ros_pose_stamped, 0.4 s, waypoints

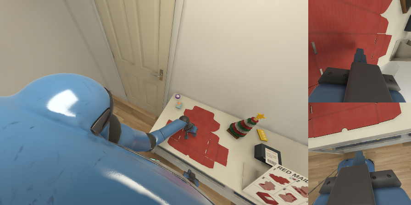R 270 -136 22, 57 6 -82, 10 -99 0, 0. L 535 -51 55, 20 -55 -81, -1 -83 56, 0. Base. Camera 90 44 912, 48 36 -80, 60 -80 0
right_pose: {position: {x: 0.2704, y: -0.1361, z: 0.0224}, orientation: {x: -0.952, y: -0.050, z: -0.301, w: 0.016}}
right_gripper: {position: 0.0000}
left_pose: {position: {x: 0.5347, y: -0.0505, z: 0.0551}, orientation: {x: 0.951, y: 0.025, z: 0.098, w: 0.292}}
left_gripper: {position: 0.0000}
base: {forward: 0.0000, left: 0.0000, turn_left: 0.000}

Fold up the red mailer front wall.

right_pose: {position: {x: 0.2702, y: -0.1358, z: 0.0213}, orientation: {x: -0.952, y: -0.050, z: -0.301, w: 0.015}}
left_pose: {position: {x: 0.5350, y: -0.0510, z: 0.0255}, orientation: {x: 0.951, y: 0.025, z: 0.098, w: 0.292}}
base: {forward: 0.0000, left: 0.0001, turn_left: 0.000}
